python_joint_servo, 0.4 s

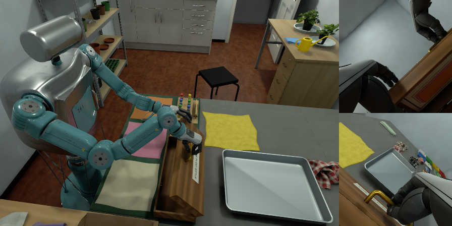R joints 67 10 -30 73 18 -87 25, 676 -156 201, -1 0 -100, 100 -1 -1, 0, tips 15 40 123, 20 51 126, 4 51 124. L joints 43 8 -47 99 -25 -60 51, 629 20 193, 66 -7 -75, -75 9 -66, 64, tips 15 -8 125, 21 -86 126, 4 -86 125. Torso joints 271. Base. Camera 652 -748 927, -9 75 -66, 99 12 0
right.servo_j([1.165, 0.170, -0.518, 1.268, 0.315, -1.523, 0.443])
right.gripper.move(0.000)
right.move_thumb(0.015, 0.040, 0.123)
right.move_index(0.020, 0.051, 0.126)
right.move_middle(0.004, 0.051, 0.124)
left.servo_j([0.745, 0.143, -0.823, 1.735, -0.444, -1.041, 0.898])
left.gripper.move(0.064)
left.move_thumb(0.015, -0.008, 0.125)
left.move_index(0.021, -0.086, 0.126)
left.move_middle(0.004, -0.086, 0.125)
torso.move(0.271)
base.move(0.000, 0.000, 0.000)

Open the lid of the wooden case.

right.servo_j([1.166, 0.171, -0.516, 1.272, 0.318, -1.526, 0.440])
right.move_thumb(0.019, 0.061, 0.114)
right.move_index(0.019, 0.032, 0.117)
right.move_middle(0.004, 0.051, 0.123)
left.servo_j([0.754, 0.134, -0.817, 1.692, -0.446, -1.008, 0.906])
left.move_thumb(0.015, -0.007, 0.125)
left.move_index(0.021, -0.087, 0.126)
